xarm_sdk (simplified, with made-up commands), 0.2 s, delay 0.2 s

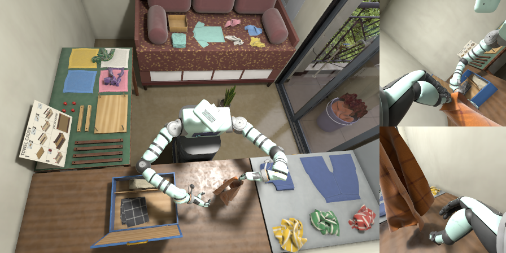R 544 -45 202, -40 67 -62, 86 51 0, 40, tips 12 13 104, 18 66 106, 3 66 105. L 500 108 463, 0 -42 -91, -2 91 -42, 0, tips 13 -33 105, 17 -39 105, 6 -41 107. Base. Camera 722 -301 1580, -44 13 -89, 11 99 9
right.set_servo_cartesian([544.2, -45.3, 202.1, -179.7, -51.6, 120.6])
right.set_gripper_position(426)
right.move_thumb(12.4, 12.8, 104.2)
right.move_index(17.8, 65.6, 105.6)
right.move_middle(3.4, 66.0, 105.3)
left.set_servo_cartesian([500.3, 107.9, 463.0, -155.1, -0.5, -178.8])
left.set_gripper_position(0)
left.move_thumb(13.3, -33.4, 105.5)
left.move_index(16.8, -39.4, 104.5)
left.move_middle(5.6, -40.7, 106.6)
base.move(0.0, 0.0, 0.0)

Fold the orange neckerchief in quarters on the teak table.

right.set_servo_cartesian([546.4, -41.9, 203.5, -179.9, -51.9, 123.2])
right.set_gripper_position(428)
right.move_thumb(12.5, 12.6, 104.2)
left.set_servo_cartesian([498.5, 105.2, 461.8, -154.1, -0.3, -181.6])
left.set_gripper_position(6)
left.move_thumb(14.2, -53.8, 97.6)
left.move_index(16.3, -30.5, 101.3)
left.move_middle(4.3, -32.0, 101.8)
